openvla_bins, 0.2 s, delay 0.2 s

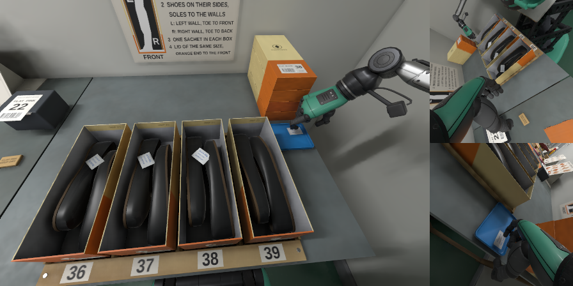R 292 -51 514, 12 46 88, -99 15 6, 34, tips 16 13 110, 16 81 111, 6 44 74, -10 40 66, -21 39 59. L -490 -39 200, -30 48 82, -95 -4 -32, 63, tips 15 -7 124, 21 -86 126, 4 -86 125, -13 -86 122, -28 -89 109. Base. Head -5 41. Camera 405, 2 -60 -80

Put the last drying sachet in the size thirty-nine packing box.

128 130 130 128 128 128 91 128 128 128 128 128 128 128 128 128 128 128 128 128 128 128 128 128 128 128 128 128 169 128 128 128 128 128 128 128 128 128 128 128 128 128 128 128 128 128 128 128 128
